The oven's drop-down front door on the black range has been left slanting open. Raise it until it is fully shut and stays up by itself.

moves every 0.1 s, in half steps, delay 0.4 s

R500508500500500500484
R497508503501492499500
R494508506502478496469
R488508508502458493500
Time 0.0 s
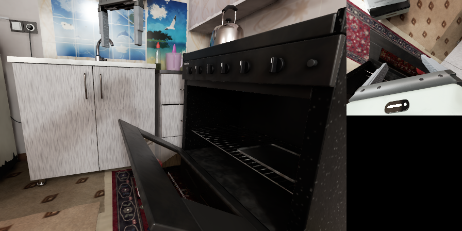C512 R466480391500600501409499541110e459414366

R484506510503440492484
R481506512503428489500
R477506516502420487484
R478504518499418484500
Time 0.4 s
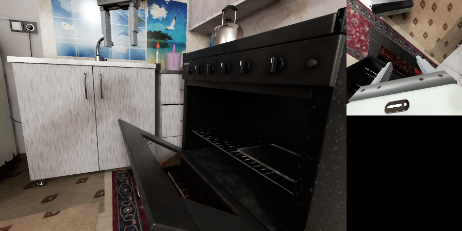C512 R465480392502600501405501530079e457414366

R477504516499418484485
R477504516498418483500
R476502518498418483484
R474502516496418482500
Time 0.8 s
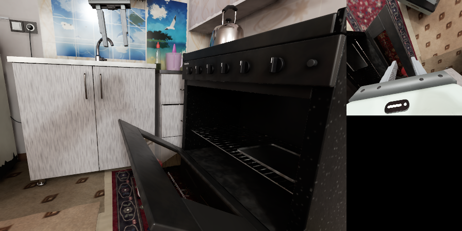C512 R461479394508600505402509482047e450414366

R476500515495418480484
R474500516493418479500
R474500516492420477500
R473500515492424477500
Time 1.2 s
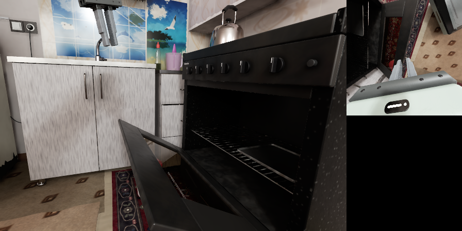C512 R456479398515598511433519428016e441414365

R476500512491430479500
R481500509492444483500
R486502508495462489500
R493504504497478494500
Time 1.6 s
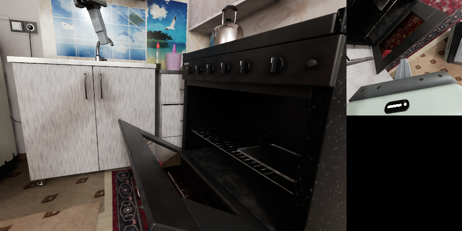C512 R449477402523595519499520402000e433414364

R499506501
hold
hold
hold
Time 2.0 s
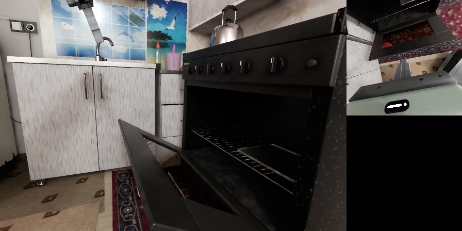C512 R445475404526594524538513408000e427414363

hold
R500510500
R500514500
R500522500e499514499
R500528500e499522499
R500536500e499528499
R500542500e499536499
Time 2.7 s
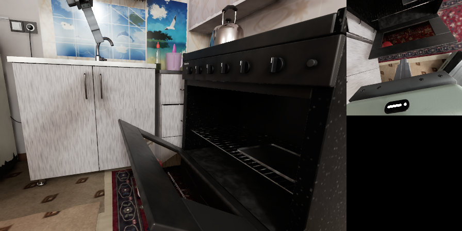C512 R445476404526593524539513409000e427414363

R500548500e500540500
R500554500e501542501
R500560500e504542504
R500564500e504544504
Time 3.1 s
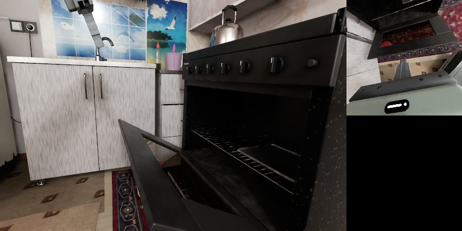C512 R445480404526593524539513409000e427418363

R500562500e503542503
R500562500e501542501
R500560500e500542500
R500562500e500542500
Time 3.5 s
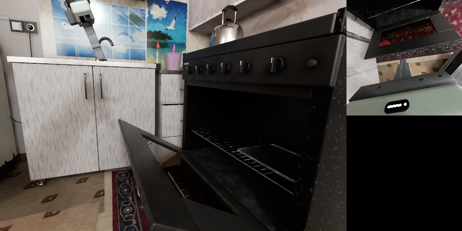C512 R445490404525594524539513409000e427428363

R500560500e500542500
R500560500e500542500
R500560500e500542500
R500560500e500542500
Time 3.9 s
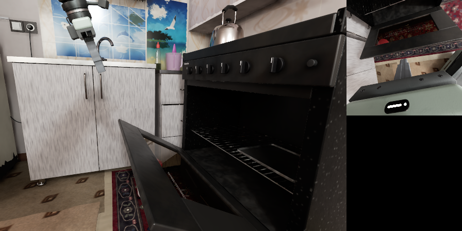C512 R445500404525594523539512409000e427438363

R500562500e500542500
R500562500e501542501
R500558500e499542499
R500558500e499542499
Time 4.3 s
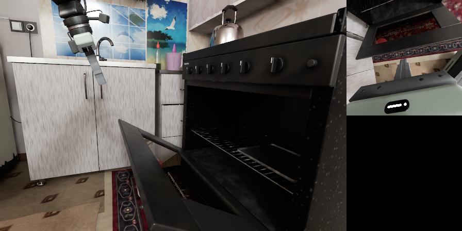C512 R445510404525594523539512409000e427448363

R500560500503500497500e500542500
R500562500e501542501
R500562500e501542501
R500560500e501542501
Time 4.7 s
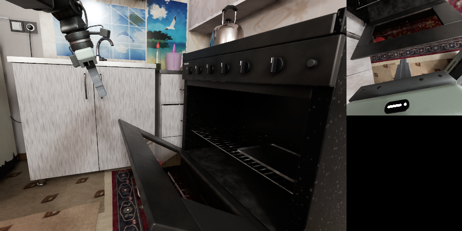C512 R445520404525594523539512409000e427458363

R500560500e500542500
R500560500e500542500
R500562500e501542501
R500560500e500542500
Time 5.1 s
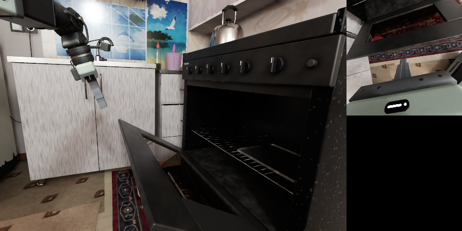C512 R445530404525594523539513409000e427468363

R500562500e500542500
R500562500e500542500
R500560500e500542500
R500560500e500542500
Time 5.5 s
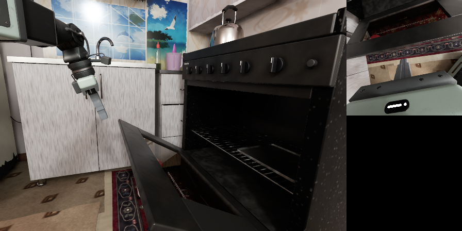C512 R445540404525594523539513409000e427478363

R500560500e500542500
R500562500e501542501
R500560500e500542500
R500556500e499542499
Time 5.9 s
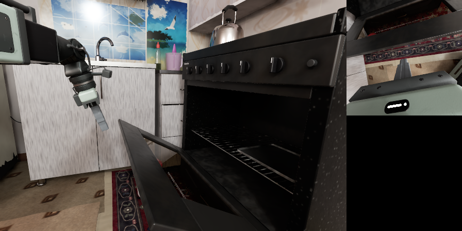C512 R445548404525594523539512409000e427488363

R500550500e496542496
R500540500e496536496
R500530500e499522499
R500520500e499514499
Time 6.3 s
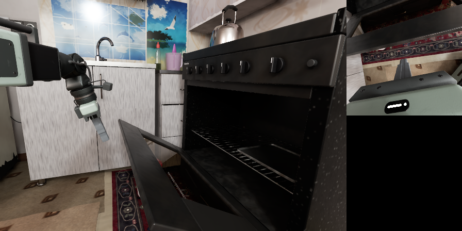C512 R445558404525594523539513409000e427498363

R500514500e499506499
hold
hold
hold
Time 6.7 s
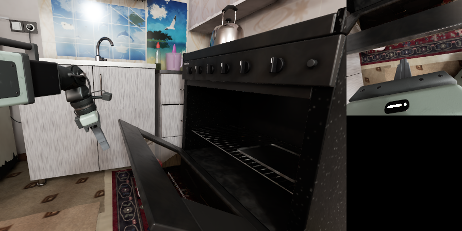C512 R445567404526593525539513409000e427505362

R500516500e499508499
R500528500e499520499
R500540500e499532499
R500548500e500538500
R500558500e503542503
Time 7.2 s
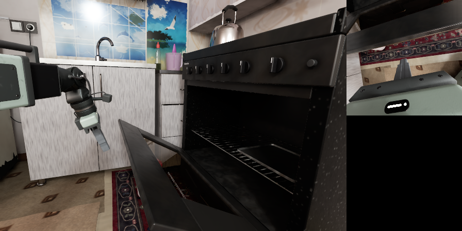C512 R445568404526593525539513409000e427506363

R500564500e506544506
R500564500e504544504
R500560500e500542500
R500560500e500542500
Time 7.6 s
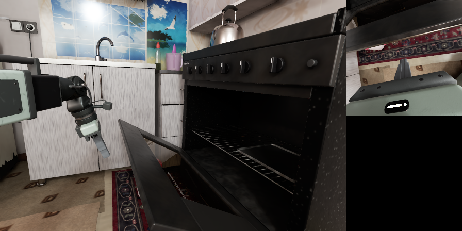C512 R445575404526593524539513409000e426512363

R500560500e500542500
R500562500e501542501
R500560500e500542500
R500560500e500542500
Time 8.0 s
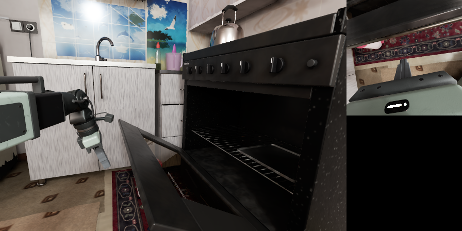C512 R445585404525594523539513409000e427523363

R500560500e500542500
R500562500e500542500
R500560500e500542500
R500558500e499542499
